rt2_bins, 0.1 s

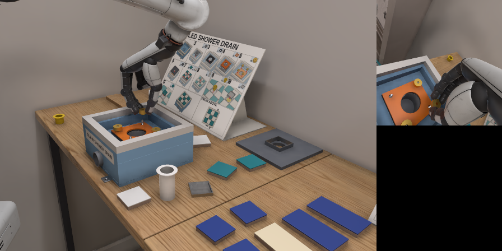R 447 -372 131, -1 -1 -100, 46 89 -1, 14, tips 22 47 176, 34 82 177, 9 83 178, -15 61 80, -31 59 72. Base. Camera -486 -464 492, 91 -4 -41, -3 -100 1

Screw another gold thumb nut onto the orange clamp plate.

0 129 128 126 128 128 128 254 128 128 128 128 128 128 128 128 128 128 128 128 128 128 128 128 128 128
